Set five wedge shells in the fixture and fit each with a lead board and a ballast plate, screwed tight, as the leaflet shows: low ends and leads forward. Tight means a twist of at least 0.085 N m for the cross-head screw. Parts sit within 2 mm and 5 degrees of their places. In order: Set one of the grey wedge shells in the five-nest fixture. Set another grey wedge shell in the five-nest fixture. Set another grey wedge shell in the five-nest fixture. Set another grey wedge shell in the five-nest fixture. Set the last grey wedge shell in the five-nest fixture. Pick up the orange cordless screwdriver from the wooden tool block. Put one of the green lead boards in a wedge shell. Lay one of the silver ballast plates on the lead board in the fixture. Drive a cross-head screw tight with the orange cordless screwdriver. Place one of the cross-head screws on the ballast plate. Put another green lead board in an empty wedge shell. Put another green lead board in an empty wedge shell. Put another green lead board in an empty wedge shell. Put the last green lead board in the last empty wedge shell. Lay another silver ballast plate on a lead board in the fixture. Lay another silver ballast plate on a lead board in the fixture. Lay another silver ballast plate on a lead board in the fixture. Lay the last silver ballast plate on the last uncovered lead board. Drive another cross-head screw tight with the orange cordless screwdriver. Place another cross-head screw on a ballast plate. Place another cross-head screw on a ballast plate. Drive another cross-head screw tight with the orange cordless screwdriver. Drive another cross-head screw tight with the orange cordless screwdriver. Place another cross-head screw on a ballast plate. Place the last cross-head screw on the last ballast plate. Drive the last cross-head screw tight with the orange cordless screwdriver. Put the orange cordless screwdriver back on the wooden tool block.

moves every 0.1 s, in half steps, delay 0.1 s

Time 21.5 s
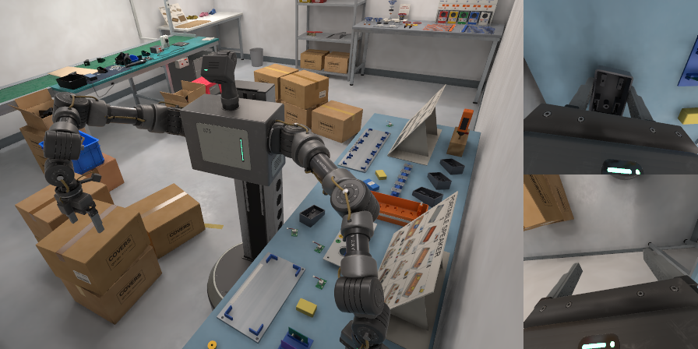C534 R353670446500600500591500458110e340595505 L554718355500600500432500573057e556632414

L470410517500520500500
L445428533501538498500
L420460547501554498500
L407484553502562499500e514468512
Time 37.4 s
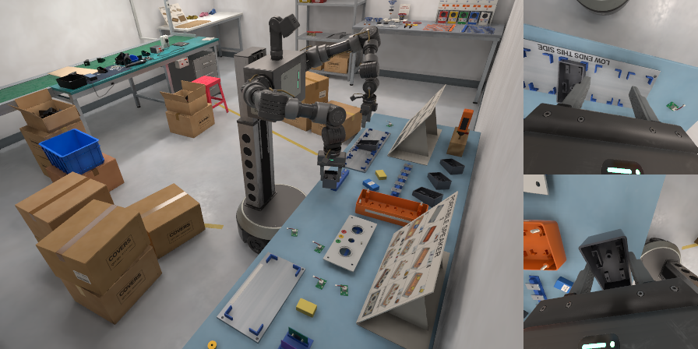C534 R567702537500600500402500521057e509613535 L635702659500600500555500583070e643603713

R570498598500456500500e583488533
R570498598500456500500e585490539
R568500595502458499500e582492542
R566502595502458499500
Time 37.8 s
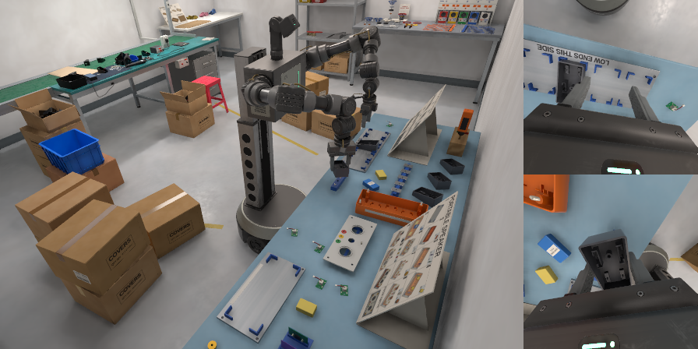C534 R580702556500600499400499491057e526611541 L635702659500600500555500583070e643603713

R569500596502458499500
R570498598500456500500
R569498596500456500500
R567500597500458500500
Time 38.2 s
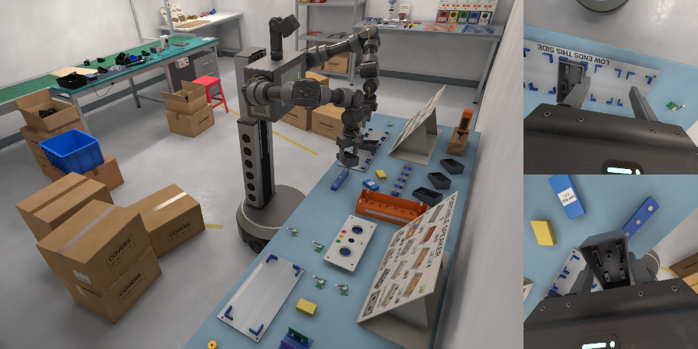C534 R593702575500600500407500463057e542610552 L635702659500600500555500583070e643603713

R567500597500458500500e575494576
R570500598499456498500e574494583
R569498596499456498500e570494589
R569502596500456500500e565500592
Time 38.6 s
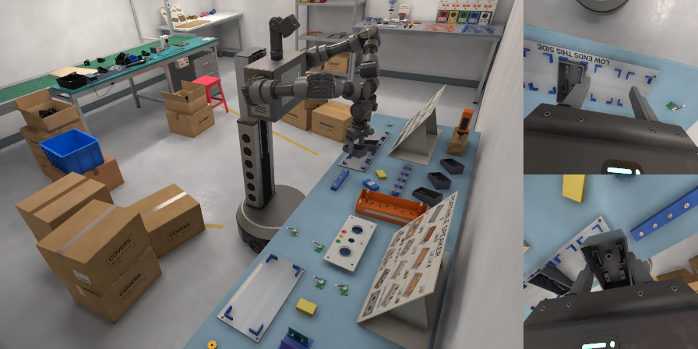C534 R606702593499600500421499438057e557609566 L635702659500600500555500583070e643603713

R568508595500458500500e561510593
R557524580502466499500e552528578
R537550554501478497500
R518566525501488497500
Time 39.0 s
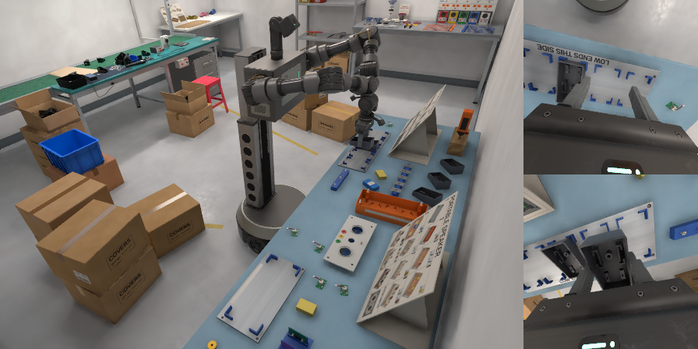C534 R619704611499600500441499419057e569611584 L635702659500600500555500583070e643603713

R505562507
R500542500
R500520500
hold
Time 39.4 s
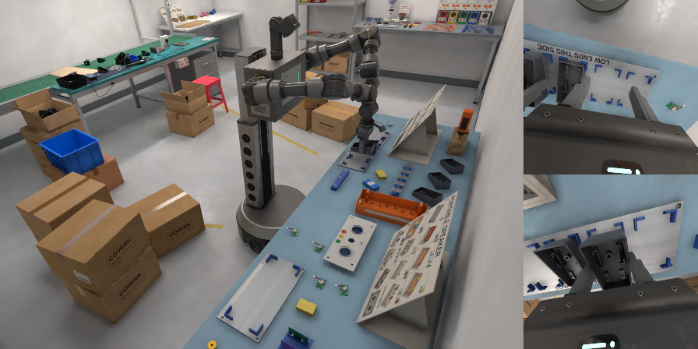C534 R622715614500600500446500416057e573619587 L635702659500600500555500583070e643603713

hold
R497500499
hold
hold
